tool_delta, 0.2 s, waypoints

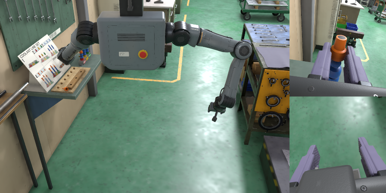R 457 1055 1484, 8 74 66, 98 6 -19, 70. L -518 827 2147, 16 11 98, 99 0 -16, 26. Base. Camera 1791, 0 53 85, 100 1 0

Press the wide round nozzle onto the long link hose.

R501501500 L503501501500501499475 B500500500
